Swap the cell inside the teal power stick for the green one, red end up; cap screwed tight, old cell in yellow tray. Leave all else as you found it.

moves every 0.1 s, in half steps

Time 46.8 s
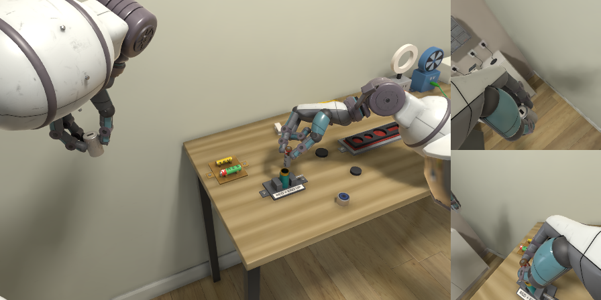C538 R535629413442562447431496572002t521541653i524573655m509554581e680649383 L428594384500600500598500519020t521463653i534424654m509422654e423537280

R531474556528480492500
R534478560531480490500m500501498
R536484561531480490500
R538486561533480491500
R536492561533480491500
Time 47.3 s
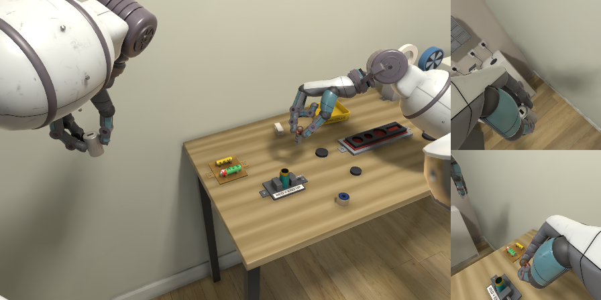C538 R545625429456578457419485556003t521541653i524573655m509556578e678642390 L428594384500600500598500519020t521463653i534424654m509422654e423537280

R536494561533480491500
R537498559531478488500
R539496559531478488500
R537496559533480491500
R537498559533480491500
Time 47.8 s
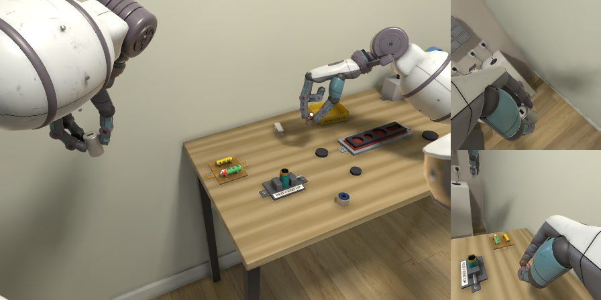C538 R554624444470591474409480535003t521541653i524573655m509556578e675636394 L428594384500600500598500519020t521463653i534424654m509422654e423537280

R537498559533480491500
R539498559533480489500
R539498559533480489500t503516495
R539500559533480489500
R537498559531480490500
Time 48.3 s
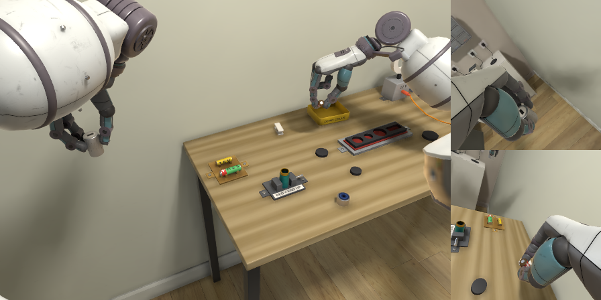C538 R565625460480598496403481512003t521541653i524573655m509556578e672632397 L428594384500600500598500519020t521463653i534424654m509422654e423537280

R537500557531480490500
R537504557533480491500
R539514557533480491500
R537526557533480491500
R537540557531482490500e511496496
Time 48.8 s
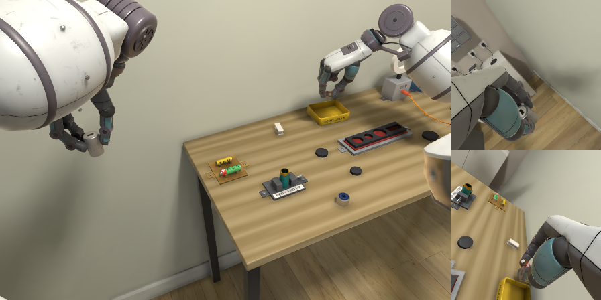C538 R574627476486597520401488490003t522541653i524573655m509556578e672629399 L428594384500600500598500519020t521463653i534424654m509422654e423537280

R536552553529482490500
R534554550528482492500 Lt503486497i498508498
R528548543524484493500
R524540534520488494500
R512522519511494496500
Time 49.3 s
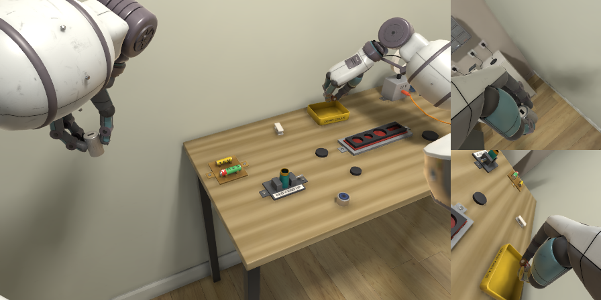C538 R582639489488591539403498475003t522541653i524573655m509556578e674631397 L428594384500600500598500519020t522463653i534423655m509422654e423538280

R505508507
hold
R500500498
hold
R500504498
